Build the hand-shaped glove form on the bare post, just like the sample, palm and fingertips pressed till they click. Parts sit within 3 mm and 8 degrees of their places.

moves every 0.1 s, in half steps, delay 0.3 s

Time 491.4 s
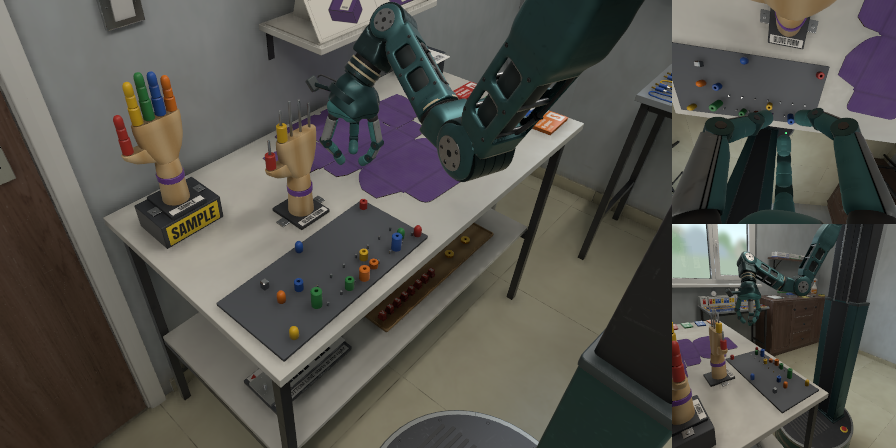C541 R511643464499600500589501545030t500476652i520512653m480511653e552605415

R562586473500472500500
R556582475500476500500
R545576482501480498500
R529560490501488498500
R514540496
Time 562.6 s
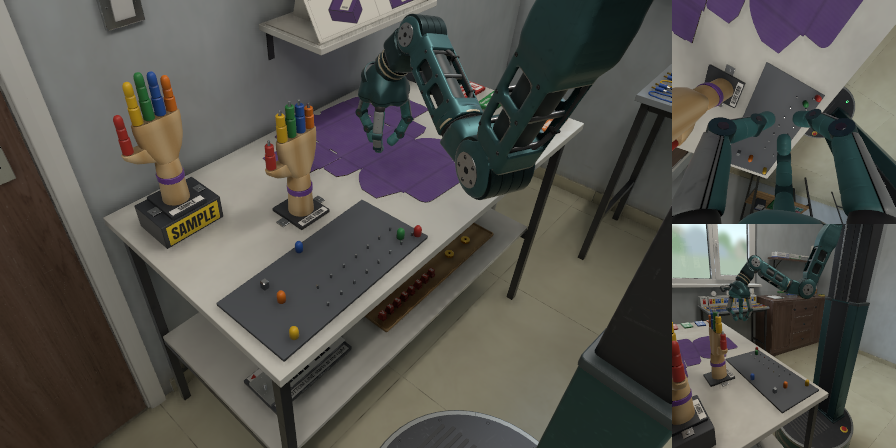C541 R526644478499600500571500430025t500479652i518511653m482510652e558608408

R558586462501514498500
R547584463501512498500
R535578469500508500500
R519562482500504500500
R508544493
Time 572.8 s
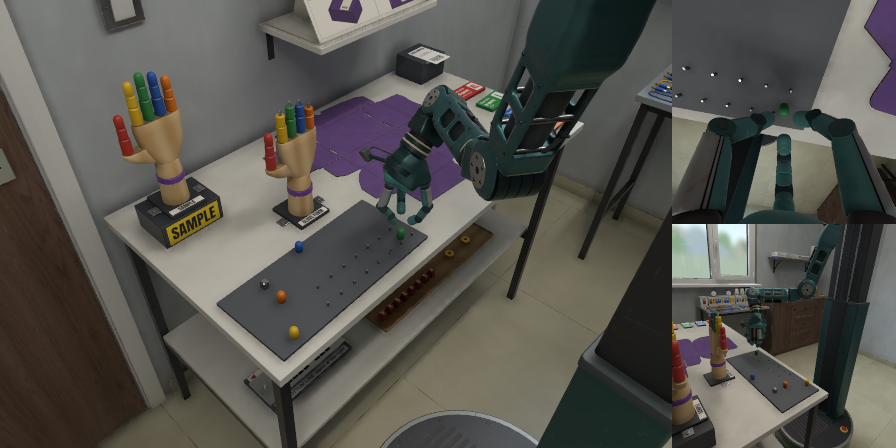C541 R536678463499600500587500550025t500479652i518511653m482510652e563608408

R501548496
R500556497
R500544500
R500524500
R502508501
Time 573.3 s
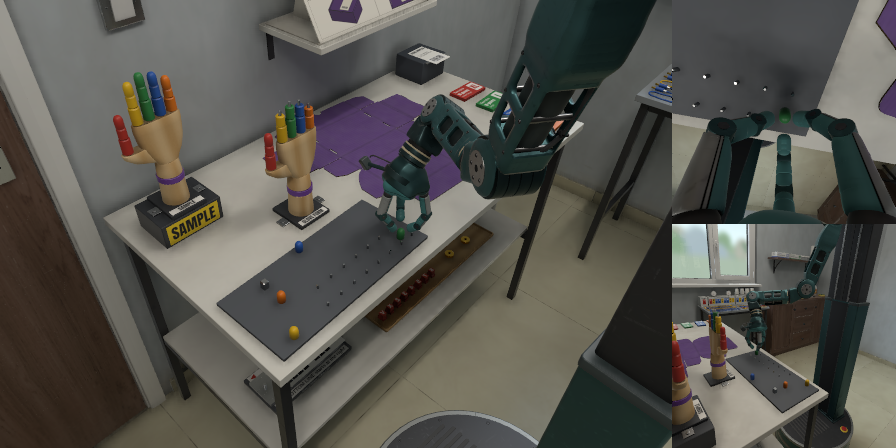C541 R536684462500600500587500550025t500479652i518511653m482510652e562608408

hold
hold
hold
Rt500504500i495497500m504498500
hold
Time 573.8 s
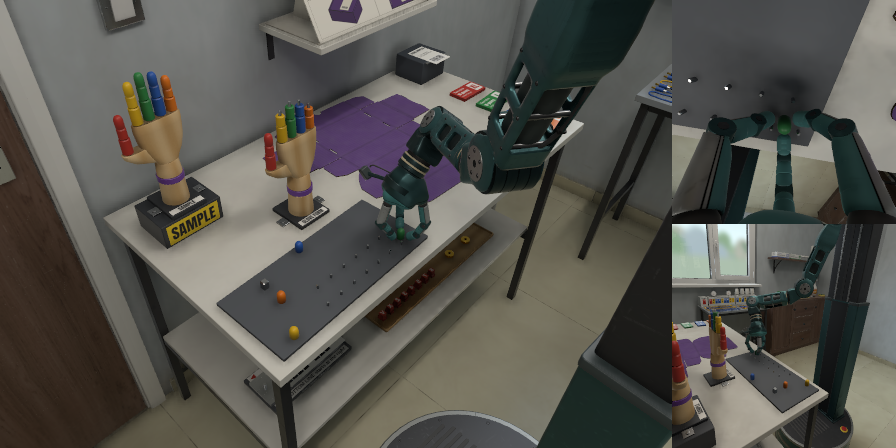C541 R536688463500600500587500550025t500479652i518511653m482510652e562608410

Rt500504500i495497500m505497500
Rt500504500i495497500m505497500
Rt500504501i495497500m505497500
Rt500501500i498499499m502499499
Rt500510494i486492491m514492491
Rt500519488i475485481m525486481
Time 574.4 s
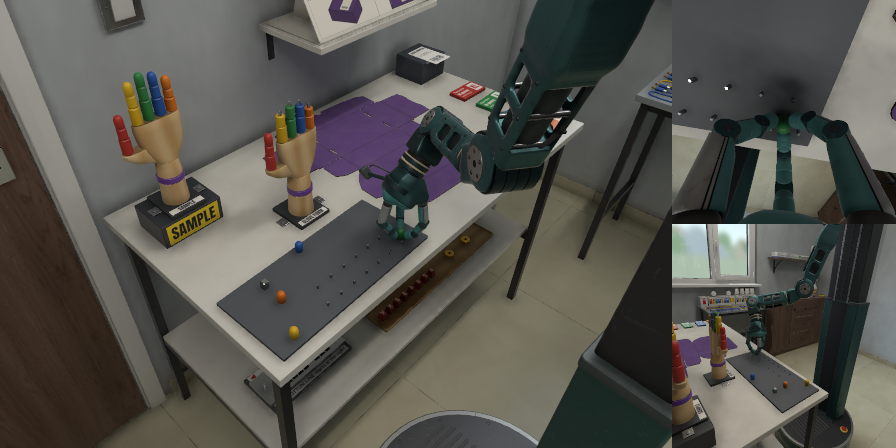C541 R536688463500600500587500550015t500483652i513508653m486508653e562608410

Rt500525484i469482474m531482475
hold
R494488501
R486468504
R473444512500502500500t500523486
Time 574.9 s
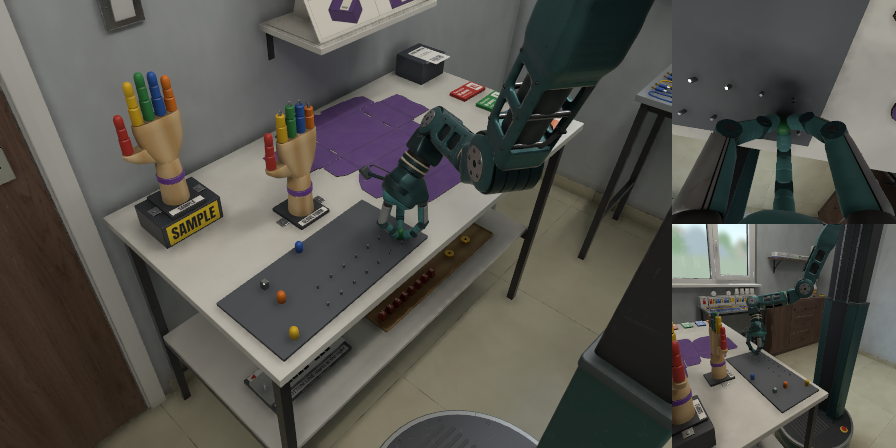C541 R536688463500600500587500550010t500486651i511506652m488507652e562608410

R458424518500504500500
R444412522498506499500
R437410524498506499500
R434412525500506500500
R436412526500506500500
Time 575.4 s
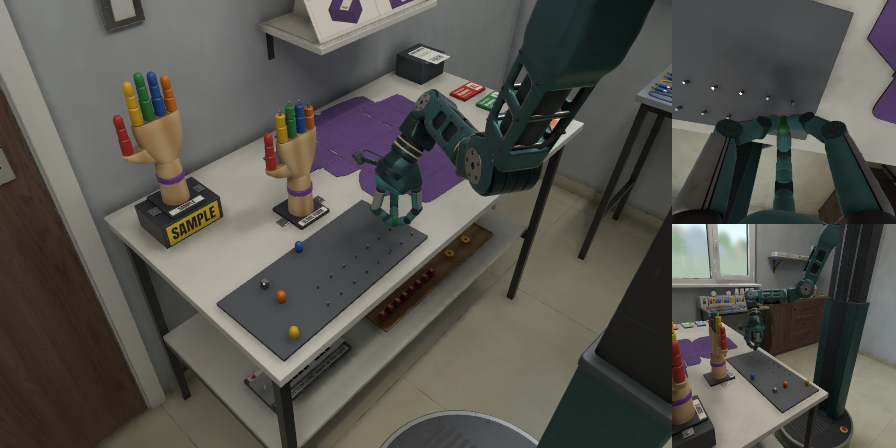C541 R531678465500600501588500548010t500486651i511506652m488507652e561608410

R436412526499508502500
R436412526499508502500
R437414524500508500500
R436414526500506500500
R434414525500506500500
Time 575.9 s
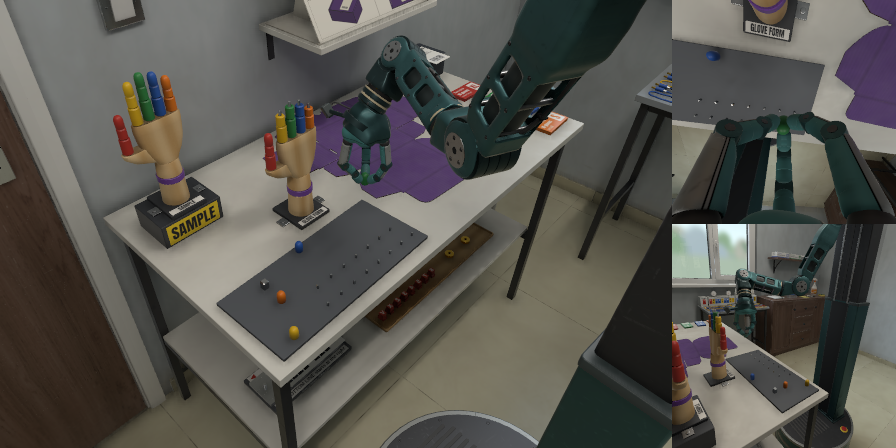C541 R514655471500600500590500543010t500486651i511506652m488507652e554604417

R433414526500506500500
R433414526500508500500
R432416528499508502500
R435420527500506503500
R438426527502506501500
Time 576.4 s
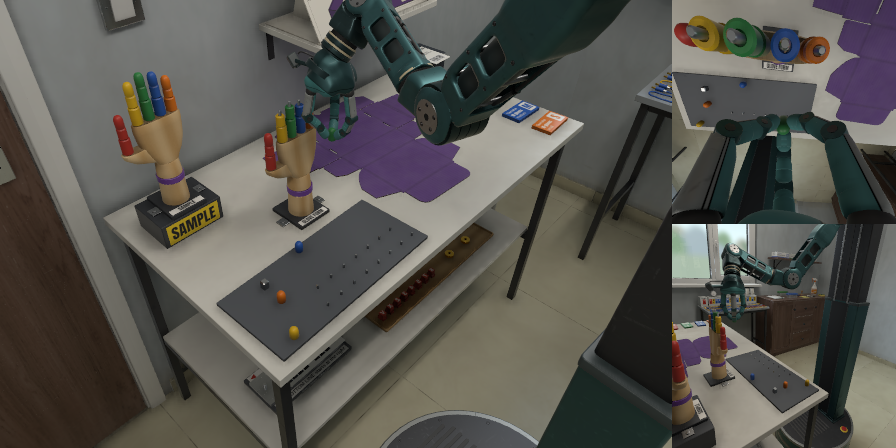C541 R498633478501600500593499538010t500486651i511506652m488507652e543595429

R447444522500506500500
R460466515500504500500
R478486508
R492496504
R499500502
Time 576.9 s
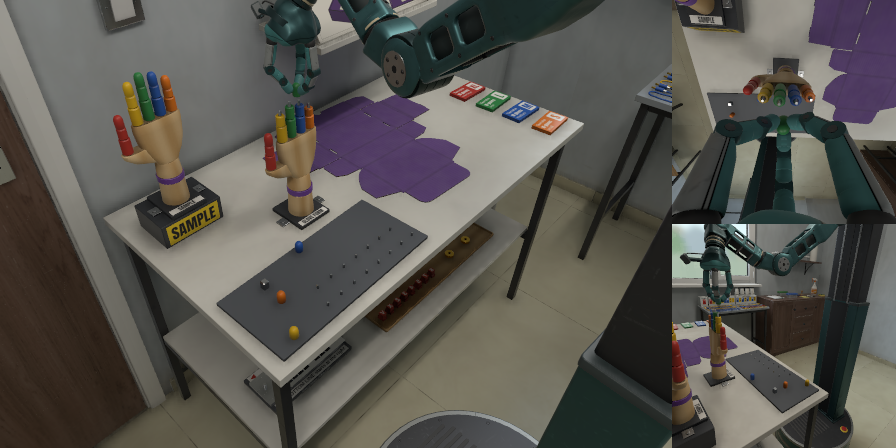C541 R482614484500600500595500532010t500486651i511506652m488507652e531582439

hold
hold
R499512502
R499524502
R499532502
R500534500
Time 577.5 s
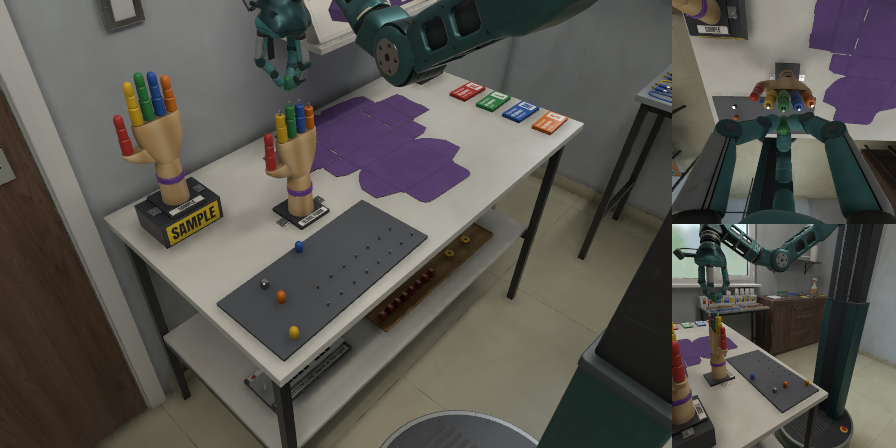C541 R479612485500600500595500531010t500486651i511506652m488507652e529579440

R500538500
R500540500
R500538500
R499540502
R499536502
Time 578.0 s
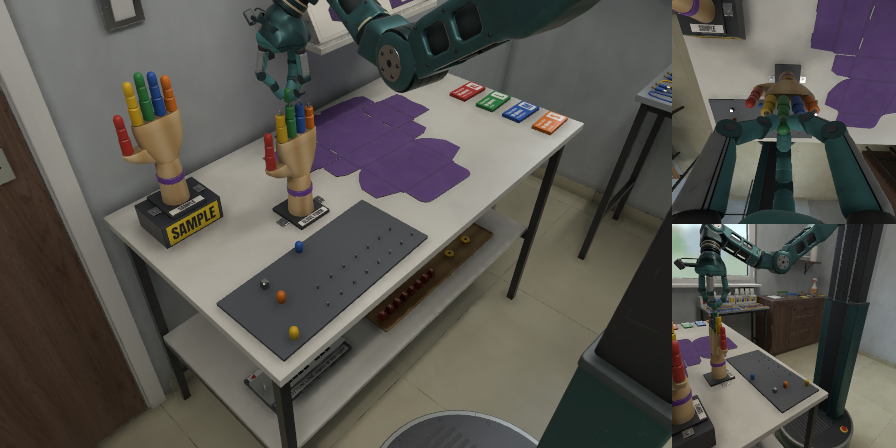C541 R478619486500600500595500531010t500486651i511506652m488507651e530581439

hold
hold
R498520503t500512494i483490490m516491490
R498508503t500500501i499500500m501500500
R498504503t500499500i501500500m499500500
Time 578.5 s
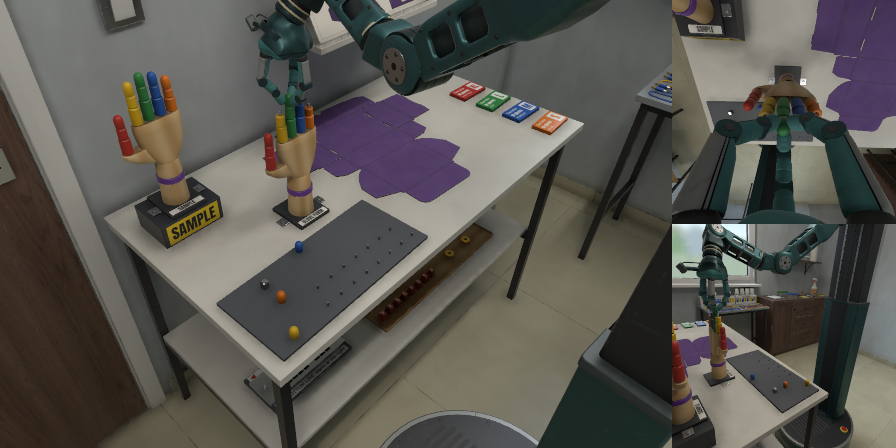C541 R479622485498600501595501531010t500486651i511506651m488507651e531582438

R499504502t500499500i501501500
R500502500t500498499i501501499m500500499
R500494500t500497500i502501500m500500499
R498472499t500497500i502501500m499500499
R497446498500502500500t500499500
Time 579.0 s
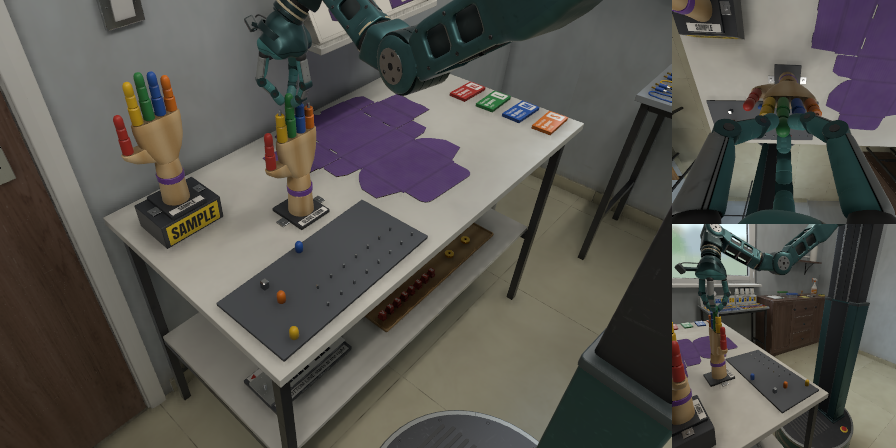C541 R478622486500600500595500531015t500484651i512507652m485508652e531582438

R495418493i503502500m498501500
R491400485500502500500t500499501i503502501m498501501
R485394470500502500500i503502501m498501501
R479402455500506500500t500498501m498501501
R472428432498506499500
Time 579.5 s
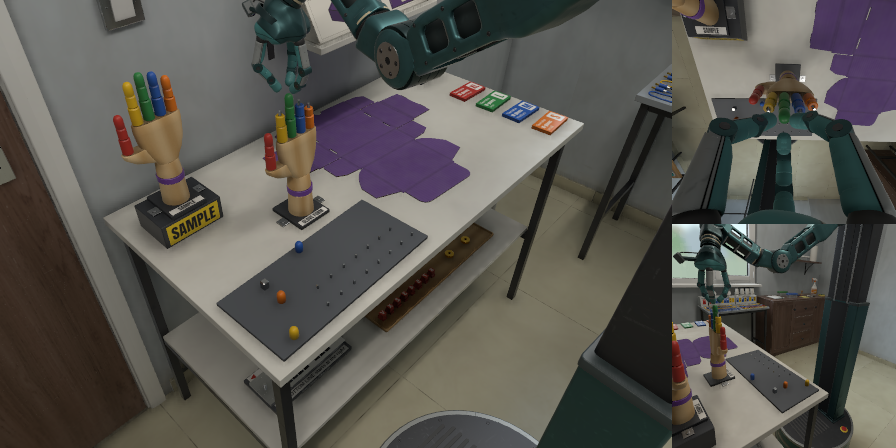C541 R478612485500600500595500530019t500481651i515509651m484509651e529579440

R468458411498506499500
R476498399498504499500
R487532398
R503556403500498500500
R517564408500494500500
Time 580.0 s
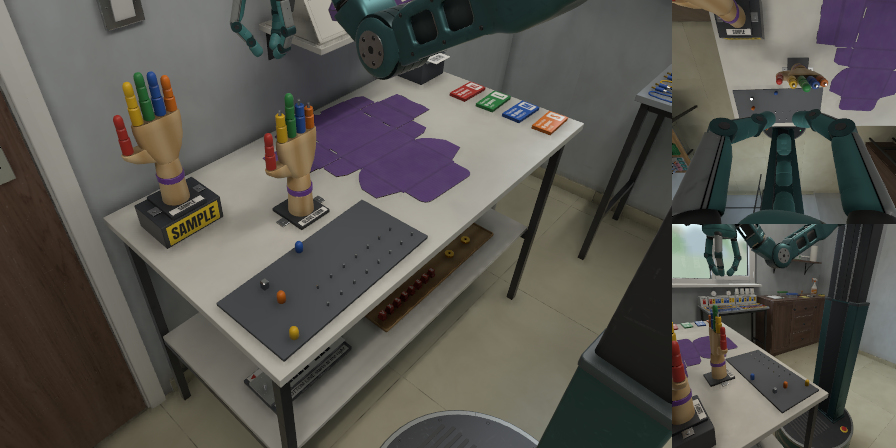C541 R472591471500600500596500526024t500479652i518510652m482510652e522576437

R529568416498490499500
R535568418498488499500
R542568418498486499500
R545566418500484500500
R542570421499486502500
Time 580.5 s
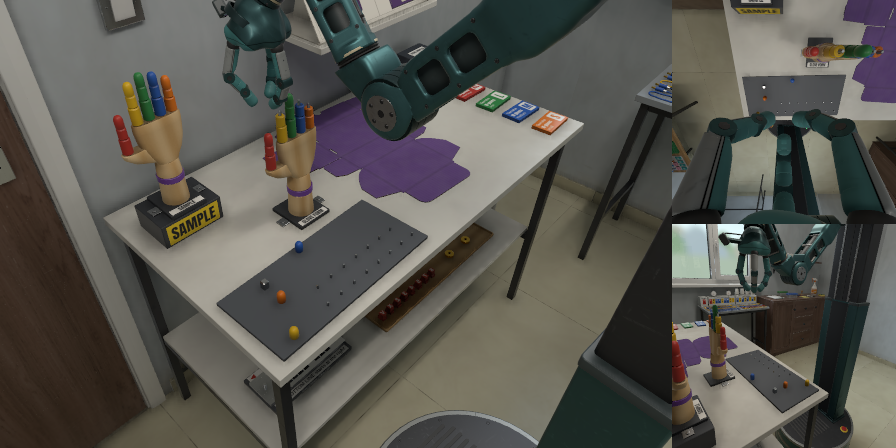C541 R474604447500600501596500529024t500479652i518510652m482510652e526592420

R535576423497492500500
R523584429498496499500
R512590433
R504596440500502500500
R498598442500506500500
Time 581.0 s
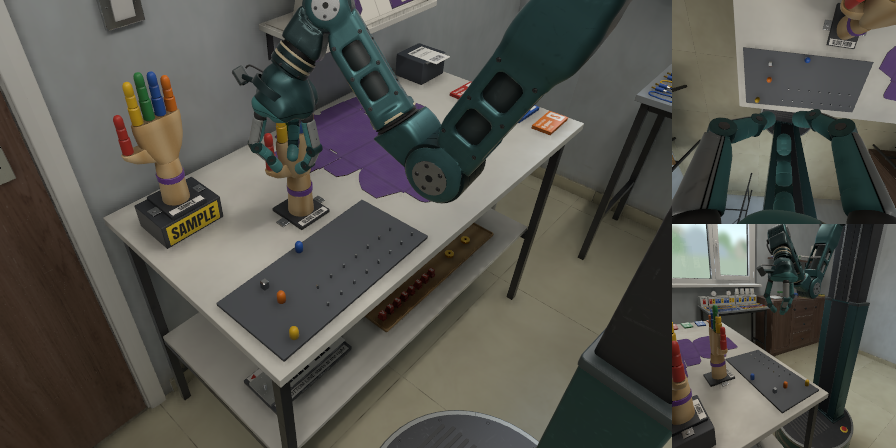C541 R484622426500600500592500540024t500479652i518510652m482510652e541606403

R495598445500506500500
R494600447499506502500
R491602450499508502500
R490602451499508502500
R490598458500508503500
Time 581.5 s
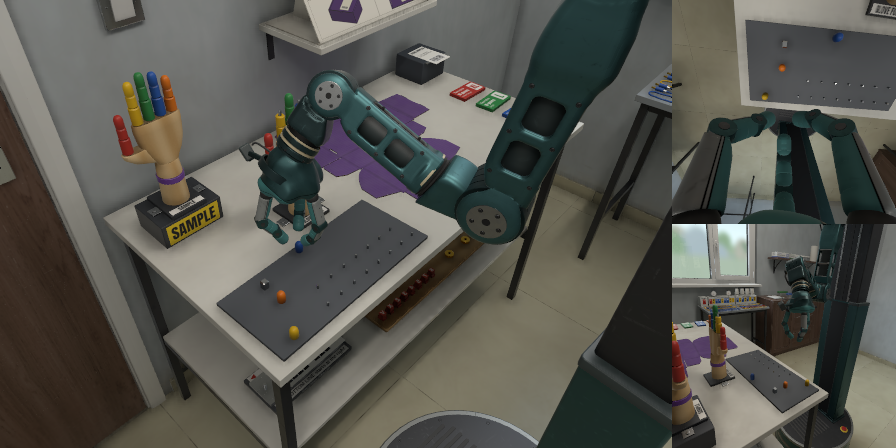C541 R485646410501600500593499538024t500479652i518510652m482510652e556611389

R491590467500506503500
R493570479
R496546489500502500500
R498522496
hold
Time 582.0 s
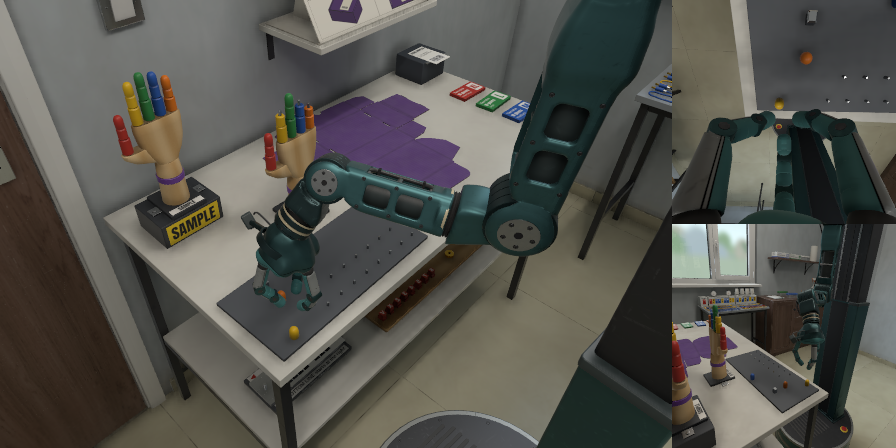C541 R483671399500600500595500532024t500479652i518510652m482510652e562612385

R500500500
hold
R500504500
R500524500
R500546500
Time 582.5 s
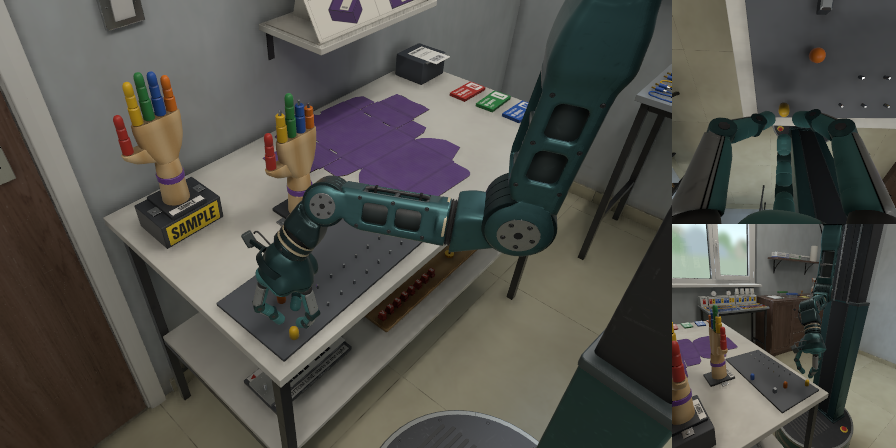C541 R482678398500600500595500531024t500479652i518510652m482510652e562612385

R500552500
R500544500
R500526500
hold
hold
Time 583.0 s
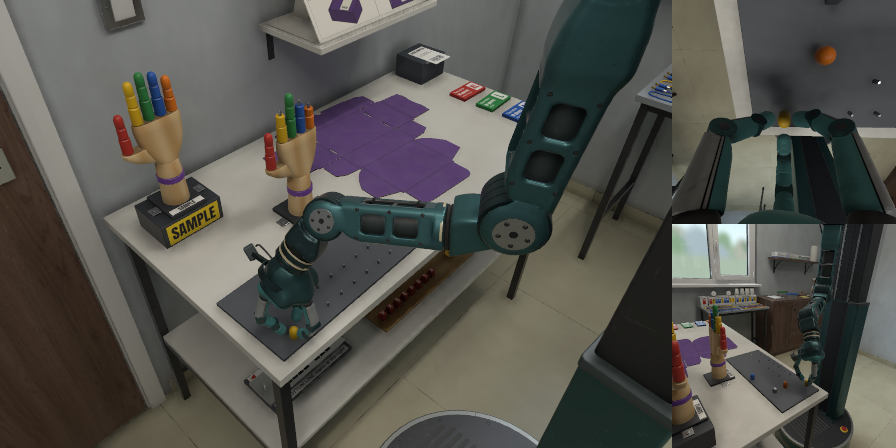C541 R482686398501600500595499531024t500479652i518510652m482510652e561612386

hold
Rt500505500i496498500m504498500
hold
Rt500505500i496498500m504498500
Rt500505500i496497500m504498500
Rt500505500i496497500m504498500
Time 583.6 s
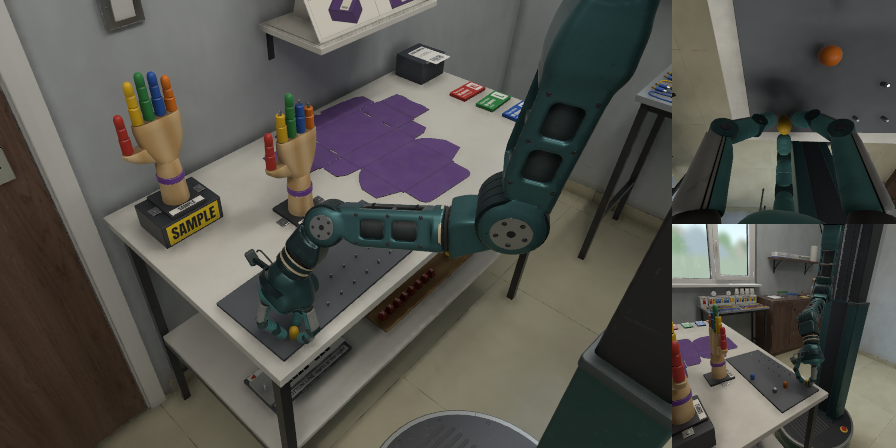C541 R482688398500600500595500531020t500482652i516509653m484509652e560611386

Rt500504498i494497497m505497497
Rt500513492i482490488m517490489
Rt500522486i472484478m528484479
R499490507t500525484i470483475m530483476
R498472522500498500500t500524485i470483476
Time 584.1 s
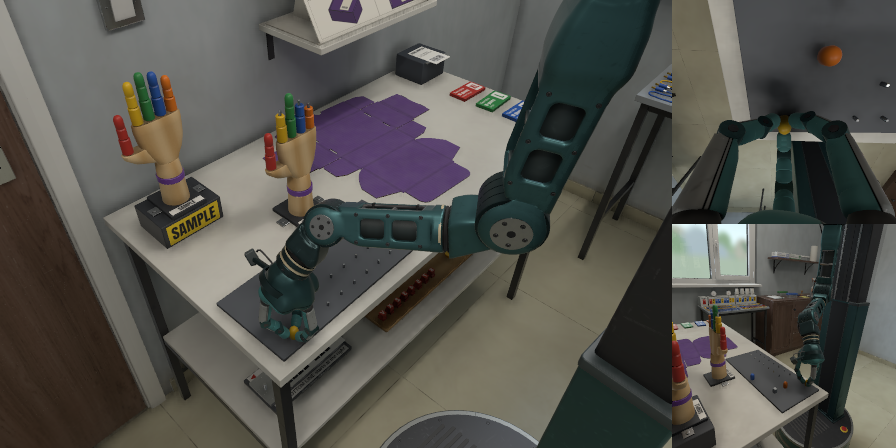C541 R482688398500600500595500531013t500486653i513507653m487508652e560611386

R495452545500494500500i471483477
R492434565500492500500
R489424578500490500500
R490424584500490500500
R490424584500490500500
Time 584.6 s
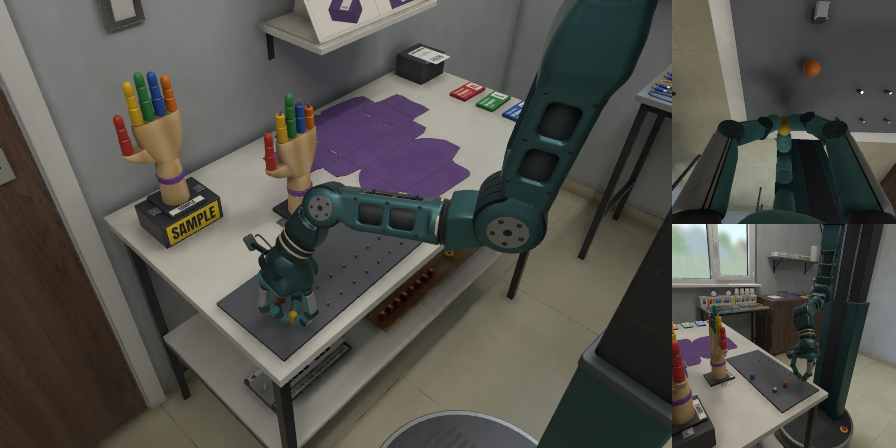C541 R482682404500600500594500534010t500487651i512507651m488507651e559611387

R492424583501490498500
R491424582501488498500
R490424584500488500500
R490424584500490500500
R490424584500490497500
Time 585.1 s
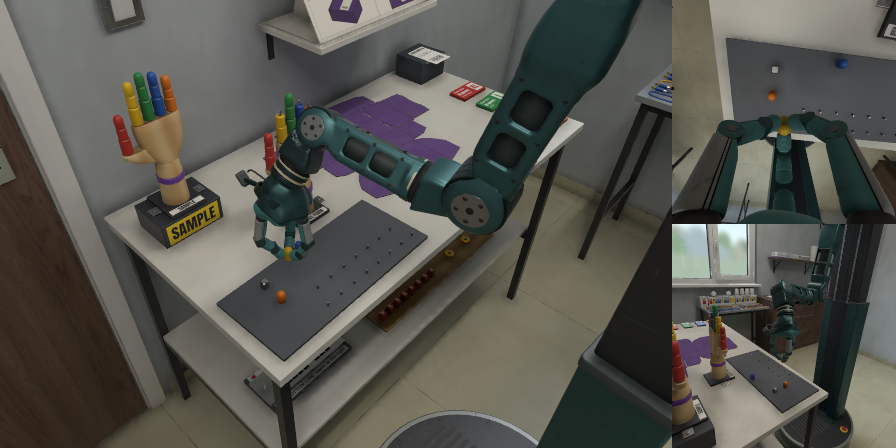C541 R479662425500600500591500542010t500487651i512507651m488507651e551610394

R490424584500488497500
R491424585500488500500
R491426585500490500500
R492426583500490500500
R492424583501490498500
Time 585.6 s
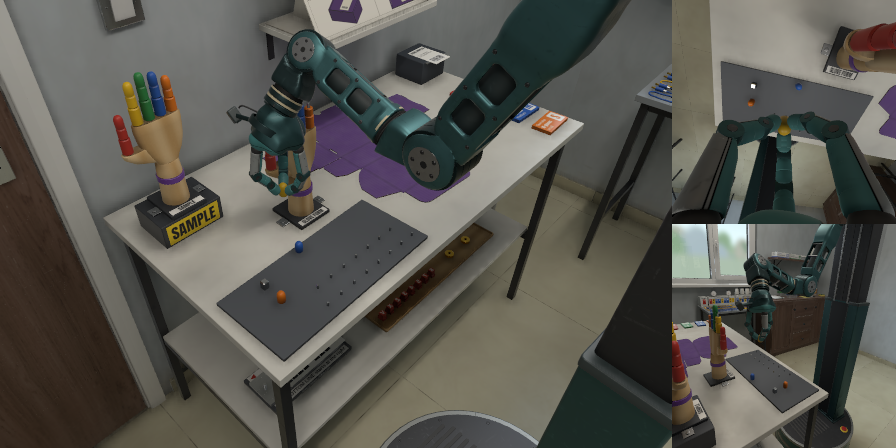C541 R477642446500600500586500551010t500487651i512507651m488507651e539603410

R494424585501490498500
R494428582500490500500
R493434579500490500500
R496450566500492500500
R497472549
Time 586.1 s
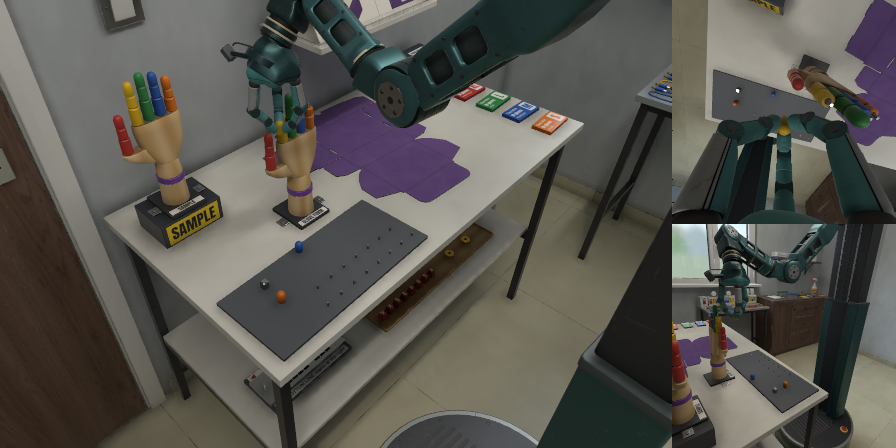C541 R475623468500600500581500559010t500487651i512507651m488507651e529589428

R499492527502498501500
hold
R499500502
hold
hold
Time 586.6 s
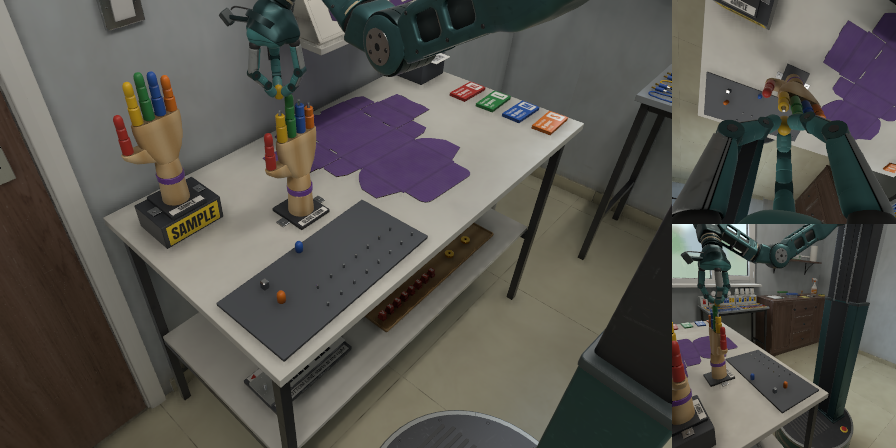C541 R474614481500600500578500563010t500487651i512507651m488507651e525575441

R498514499
R498528496
R498536496
R500536497
R500538500
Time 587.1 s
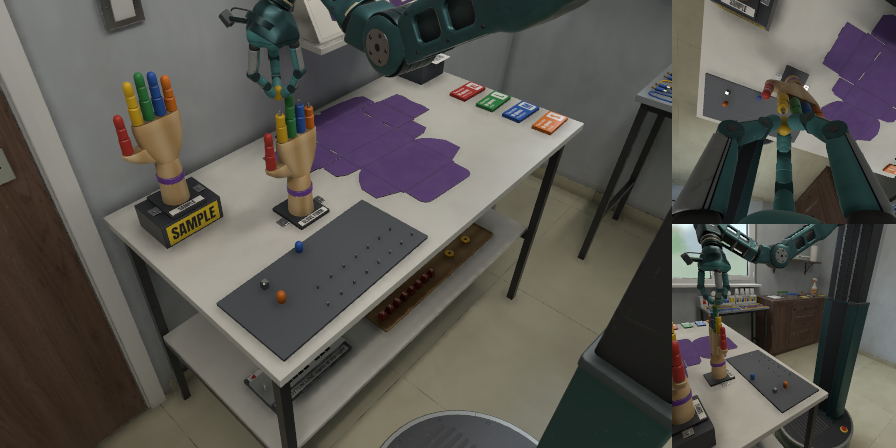C541 R474616481500600500578500562010t500487651i512507651m488507651e525576441

R502540501
R501542498498498499500
R500542500
R500540500
hold
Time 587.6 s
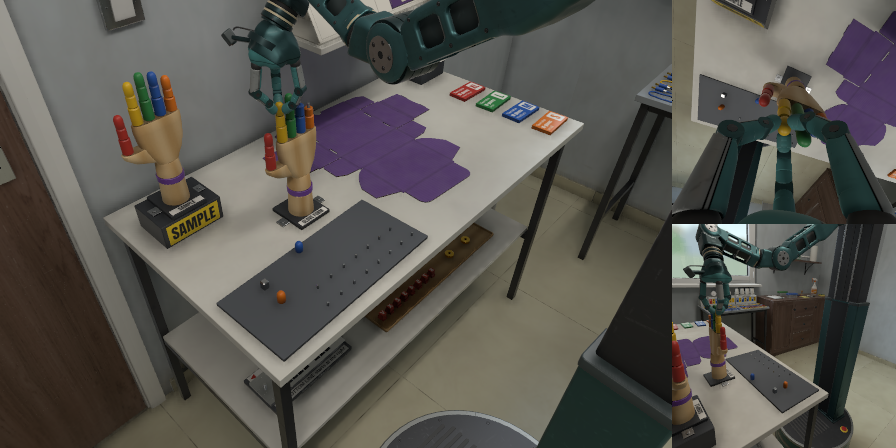C541 R474624481499600501578500563010t500487651i512507651m488507651e526578439

hold
R500522500t500518490i477487484m523487485
R500508500t500506497i492495496m509495496
R500506500t500499500i500500501m500500501
R500504500t500499500i501500500m499500500
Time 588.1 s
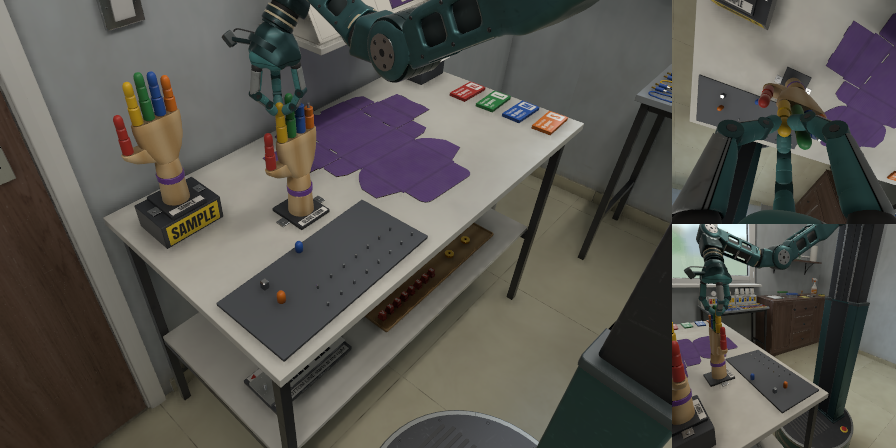C541 R474624481499600501578500563010t500488651i512507651m488507650e526577440

Rt500499500i501501500m499500500
R501496498t500498500i501501499m499501499
R501474498t500497499i502501499m498501499
R500448497500502500500
R503428487500504500500t500498500i502501500m499500500
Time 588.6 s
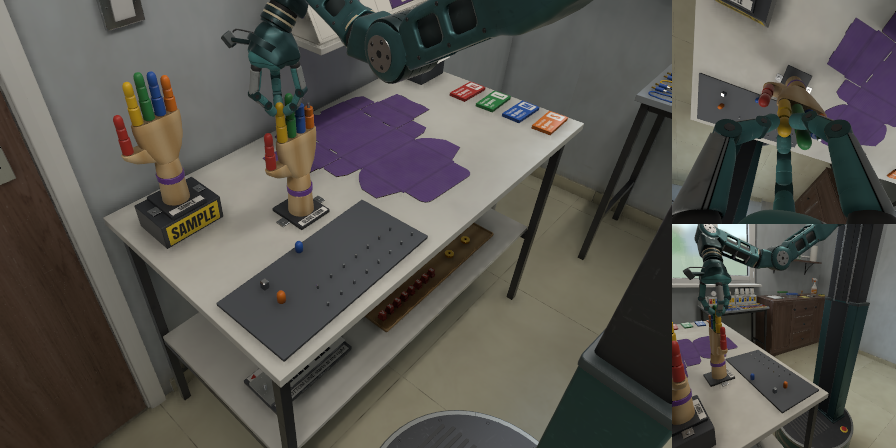C541 R474624481500600500578500563015t500485651i514508652m486508651e526577440

R511430470500506500500t500498501i502501501m499501501
R519482447500508500500t500497501i502501501
R526542429500508500500t500498501i502501501m498501501
R524588427498508499500t500498501m498501501
R520600439498508499500
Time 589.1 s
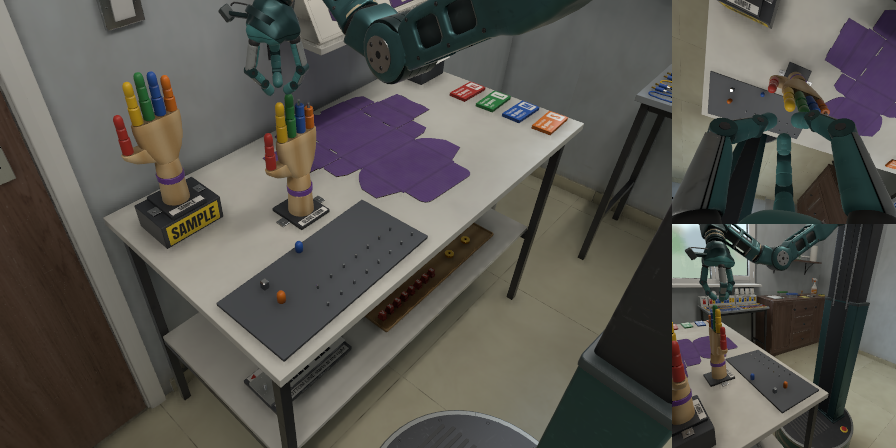C541 R475611477500600500580500561021t500481651i517510651m484509651e526577439

R515608453500508500500
R509612463500508500500
R506616469500508500500
R504616475500508500500
R505616478500510500500
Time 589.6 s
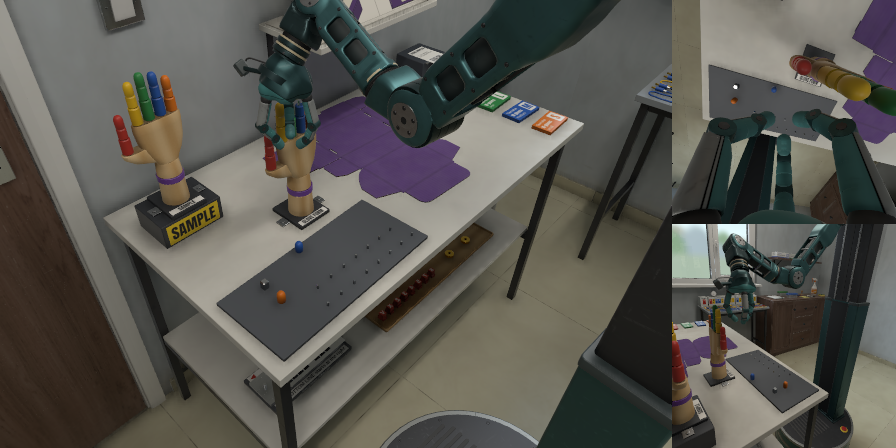C541 R480633461500600500584500555025t500479652i518510652m482511652e534595424

R503614477500510500500
R503610480502508501500
R502600484502506501500
R502576491
R501550496
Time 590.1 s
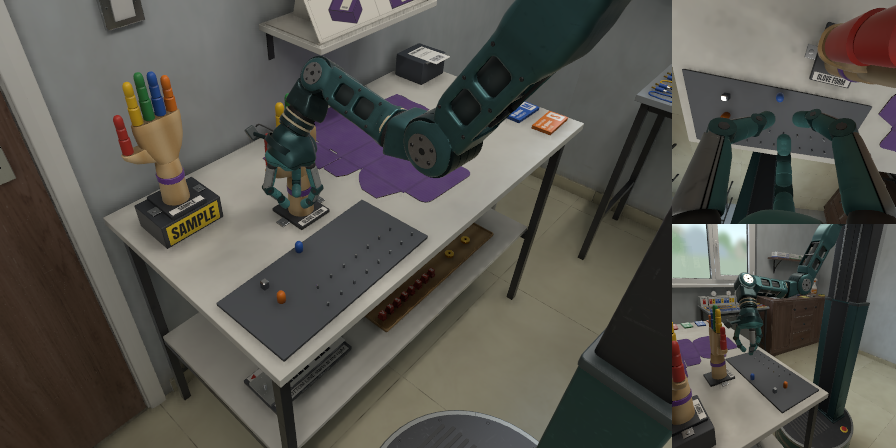C541 R481663455501600500588499548025t500479652i518510652m482511652e540602415

R500524500500502503500
hold
hold
hold
R498524499
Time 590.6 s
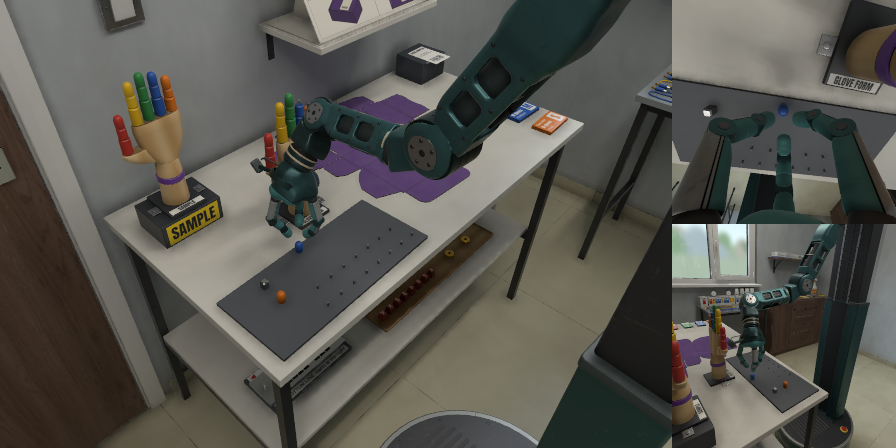C541 R482678453500600500589500545025t500479652i518510652m482511652e540602414

R497548498
R497556498
R498544499
R500524500
R500508500500500500500
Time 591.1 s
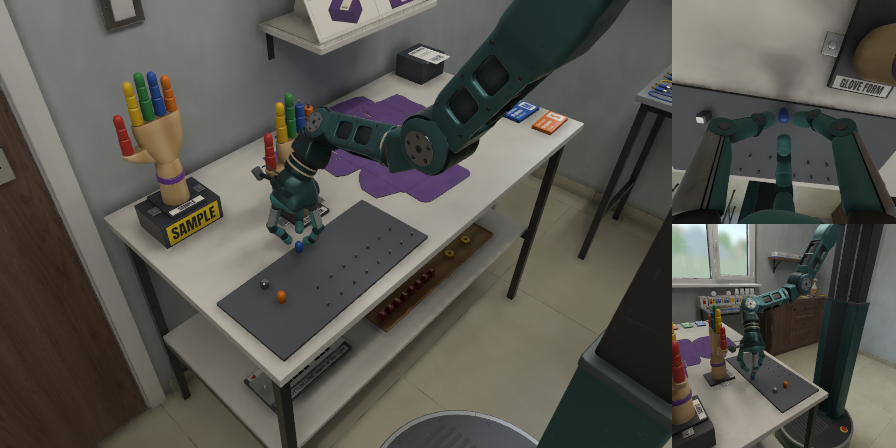C541 R481684453500600500589500545025t500479652i518510652m482511652e539601415

hold
hold
hold
Rt500504500i497498500m503498500
hold
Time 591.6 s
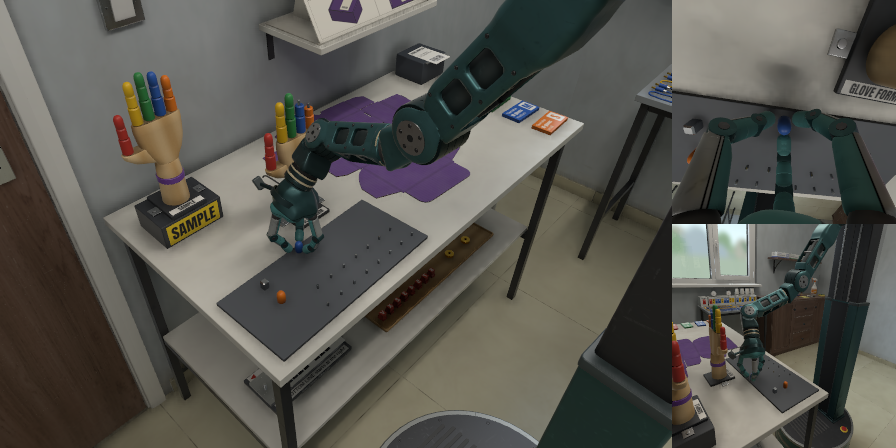C541 R481688453500600500589500545025t500479652i518510652m482511652e536598418

Rt500505500i496498500m504498500
Rt500504500i496498500m504498500
Rt500504500i496498500m504498500
Rt500505500i496498500m504498500
Rt500505498i494496497m507496497
Rt500514492i482489488m519489488
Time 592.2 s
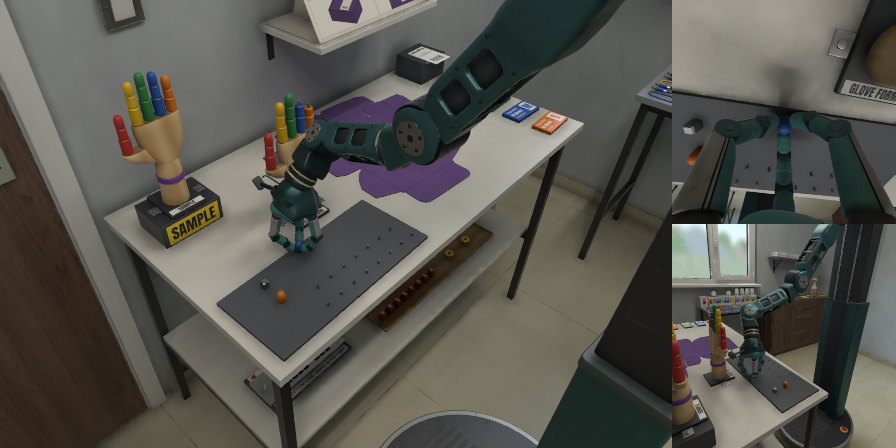C541 R481688453500600500589500545016t500484652i514508652m485508652e536598418

Rt500523485i471484477m529483477
Rt500524484i470483475m530483475
R500488500i471483476
R500464500i471483477m529483477
R502432501
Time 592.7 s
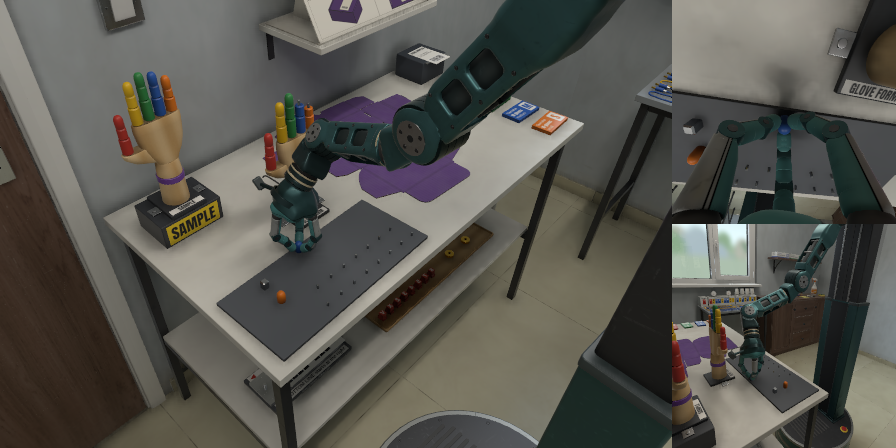C541 R481688453500600500589500545010t500487652i512507652m488507652e536598418

R502406504500502500500
R501390508500504500500
R500386513498508499500
R500388523498512499500
R501392537498514499500
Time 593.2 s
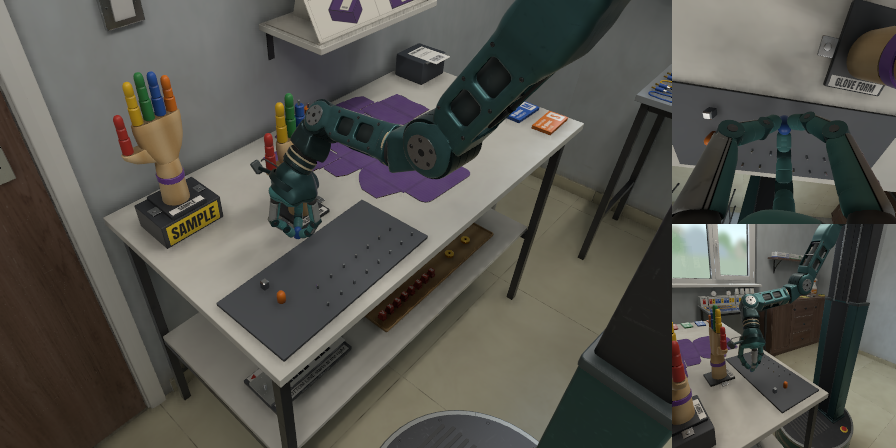C541 R481676453499600500589500545010t500488651i512507651m488507651e540602414

R503396551500518500500
R507402562500522500500
R507404565500524500500
R507402562500524497500
R508400555500524497500
